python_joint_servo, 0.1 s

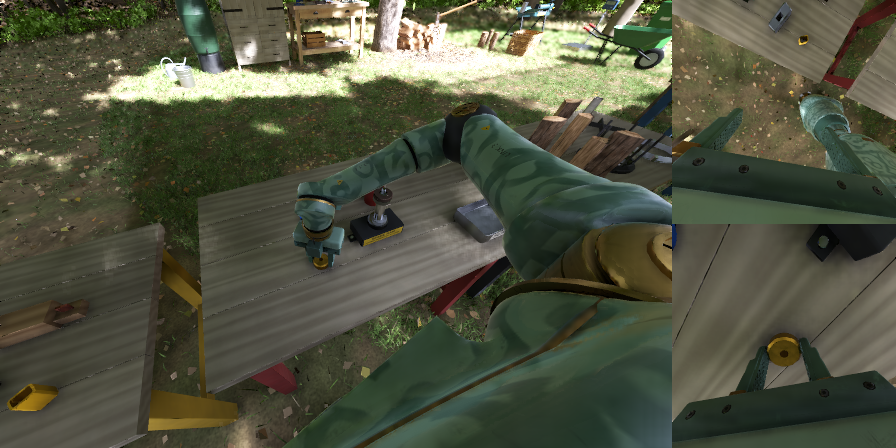R joints 95 42 -113 109 -125 79 -83, 443 -194 20, -1 0 -100, -75 -66 0, 43. L joints 126 -8 64 96 -3 149 18, 332 482 446, 0 0 -100, 0 -100 0, 110. Torso joints 281. Base. Head -34 49. Camera 154 -44 533, 54 -37 -75, -56 -83 0
right.servo_j([1.660, 0.738, -1.971, 1.906, -2.175, 1.375, -1.455])
right.gripper.move(0.043)
left.servo_j([2.193, -0.143, 1.123, 1.684, -0.047, 2.602, 0.314])
left.gripper.move(0.110)
torso.move(0.281)
base.move(0.000, 0.000, 0.000)
head.move(-0.600, 0.851)

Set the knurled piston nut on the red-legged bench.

right.servo_j([1.648, 0.736, -1.974, 1.898, -2.183, 1.364, -1.453])
right.gripper.move(0.030)
